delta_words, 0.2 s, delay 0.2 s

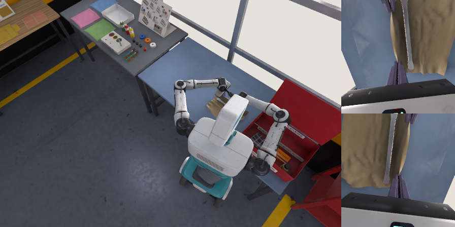R 446 1443 815, 20 96 19, 69 -27 67, 3. L 324 1434 946, 21 95 21, -69 30 -66, 3. Base. Camera 1489, -7 87 48, 100 8 0

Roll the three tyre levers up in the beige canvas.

R left 12 up 8 near 12 tipaway 7 tipright 7 L left 17 up 8 near 17 tipaway 7 tipright 7 close 3 B500500500
